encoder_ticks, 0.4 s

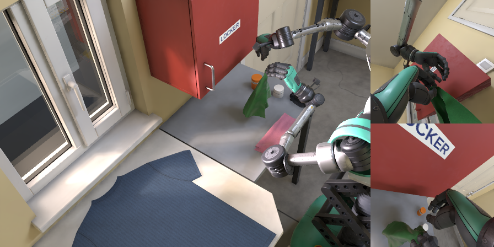R joints 116 16 -84 86 59 -109 91, 567 -33 1146, 15 -9 -98, 84 -51 17, 10, tips 15 36 124, 21 60 125, 4 61 125, -12 57 121, -28 61 109. L joints 63 19 -83 113 -66 -94 79, 515 -19 1107, 98 17 -8, -8 -2 -100, 0, tips 15 -42 122, 21 -56 125, 4 -56 124, -12 -52 122, -28 -54 109. Torso joints 233. Base. Camera -88 1105 2169, 48 -48 -73, -77 -63 -9
3371,2228,1093,3030,2717,812,3082,10,15,36,124,21,60,125,4,61,125,-12,57,121,-28,61,109,2770,2262,1101,3334,1301,976,2943,0,15,-42,122,21,-56,125,4,-56,124,-12,-52,122,-28,-54,109,233,0,0,2048

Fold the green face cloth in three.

3372,2315,1113,3082,2721,888,3022,30,15,22,124,21,71,126,4,72,125,-12,72,121,-28,74,109,2771,2266,1104,3338,1304,978,2940,0,16,-45,121,21,-53,123,4,-56,124,-12,-52,122,-28,-54,109,233,0,0,2048
